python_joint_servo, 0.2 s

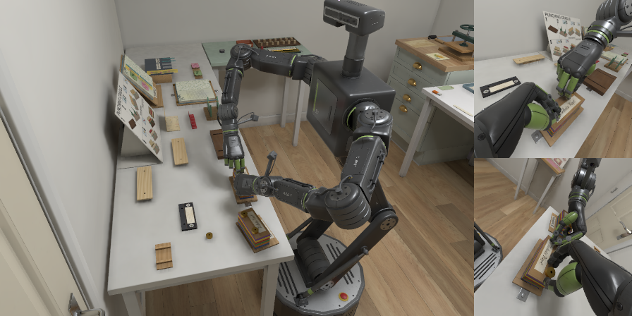R joints 95 37 -116 108 108 -33 -34, 398 -46 81, 0 0 -100, 0 100 0, 28, tips 15 25 124, 24 68 125, 7 68 125, -9 40 66, -21 39 60. L joints 79 53 -113 118 48 -10 79, 379 40 78, -28 -64 -71, -91 41 -2, 0, tips 17 -42 124, 24 -51 125, 6 -45 119, -10 -41 61, -22 -40 55. Torso joints 472. Base. Camera 636 999 927, -18 -78 -60, -98 21 1
right.servo_j([1.659, 0.645, -2.031, 1.878, 1.890, -0.582, -0.596])
right.gripper.move(0.028)
right.move_thumb(0.015, 0.025, 0.124)
right.move_index(0.024, 0.068, 0.125)
right.move_middle(0.007, 0.068, 0.125)
right.move_ring(-0.009, 0.040, 0.066)
right.move_little(-0.021, 0.039, 0.060)
left.servo_j([1.374, 0.930, -1.970, 2.061, 0.837, -0.183, 1.386])
left.gripper.move(0.000)
left.move_thumb(0.017, -0.042, 0.124)
left.move_index(0.024, -0.051, 0.125)
left.move_middle(0.006, -0.045, 0.119)
left.move_ring(-0.010, -0.041, 0.061)
left.move_little(-0.022, -0.040, 0.055)
torso.move(0.472)
base.move(0.000, 0.000, 0.000)

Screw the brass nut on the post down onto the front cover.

right.servo_j([1.657, 0.644, -2.028, 1.872, 1.895, -0.586, -0.601])
right.move_middle(0.007, 0.068, 0.126)
right.move_ring(-0.010, 0.040, 0.066)
right.move_little(-0.021, 0.039, 0.059)
left.servo_j([1.342, 0.928, -1.970, 2.045, 0.820, -0.185, 1.383])
left.move_thumb(0.016, -0.046, 0.122)
left.move_index(0.023, -0.049, 0.125)
left.move_middle(0.006, -0.050, 0.125)
left.move_ring(-0.010, -0.040, 0.061)
left.move_little(-0.021, -0.040, 0.054)
